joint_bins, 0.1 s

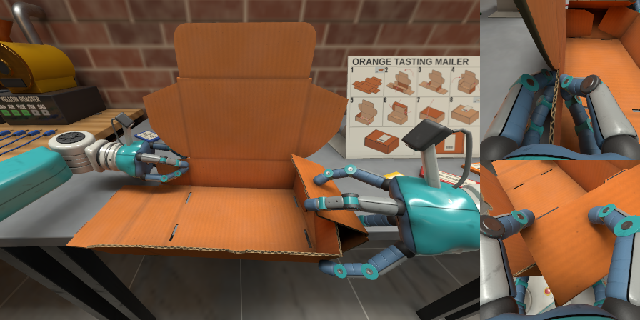R joints -3 45 -30 137 50 -42 128, 317 -120 857, 43 77 -47, 33 -62 -71, 96, tips 0 -43 123, 46 0 123, 0 67 123, -66 0 122. L joints 22 25 -15 78 108 -75 50, 457 126 842, 1 -99 -16, -70 -13 70, 0, tips 0 5 122, 8 0 123, 0 -9 122, -6 0 122. Torso joints 432. Base. Head 0 33. Camera 165 0 1044, 84 0 -54, 0 -100 0

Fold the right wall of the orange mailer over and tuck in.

133 126 127 129 124 117 132 189 128 126 128 124 128 128 128 124 129 132 128 129 128 128 128 128 128 128 128 0 128 128 128 128 129 128 128 128 128 128 128 128 128 128 128 128 128 128
